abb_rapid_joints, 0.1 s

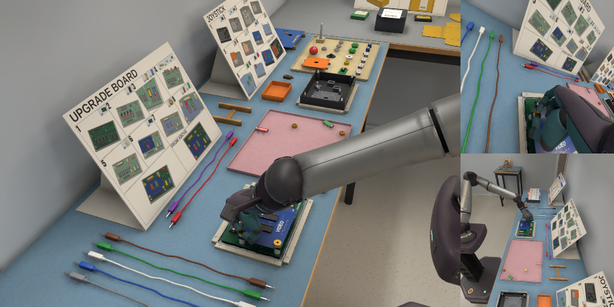R joints -76 43 -52 94 -2 42 72, 520 253 29, -1 1 -100, 83 -55 -1, 3, tips 18 33 106, 18 58 108, 7 45 63, -10 42 56, -22 42 51. Torso joints 596. Base. Camera 276 859 693, 33 -75 -57, -92 -39 -3
MoveAbsJ [-75.6,43.2,-51.6,94.4,-2.0,41.8,71.9], vmax, fine, tool0;
g_MoveTo 3.2;
Set_thumb [17.8,33.2,106.3];
Set_index [18.3,57.9,107.7];
Set_middle [6.6,44.8,62.8];
Set_ring [-10.4,42.1,56.2];
Set_little [-22.0,41.7,50.9];
Set_torso [596.2];
Set_base [0.0,0.0,0.0];

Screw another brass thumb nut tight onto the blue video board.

MoveAbsJ [-74.3,53.8,-56.1,80.2,5.5,67.4,93.9], vmax, fine, tool0;
g_MoveTo 0.0;
Set_thumb [17.8,34.2,105.3];
Set_index [18.3,55.9,106.7];
Set_middle [6.6,44.8,62.7];
Set_ring [-10.6,42.3,56.1];
Set_little [-21.6,41.7,50.7];
Set_base [0.1,0.0,0.0];
